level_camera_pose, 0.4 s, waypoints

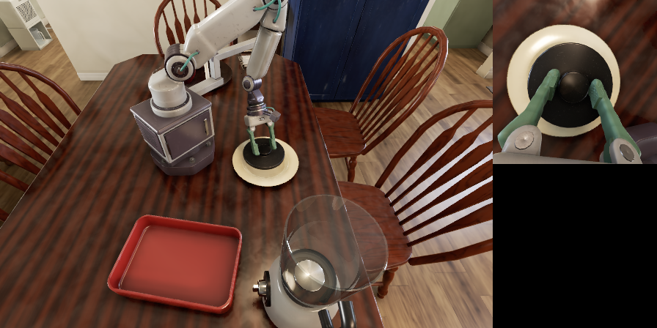R 64 596 587, 21 87 -45, -91 0 -42, 49. Camera 676, 0 76 65, 100 0 0
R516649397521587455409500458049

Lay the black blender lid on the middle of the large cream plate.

R517654397521587455409500458039
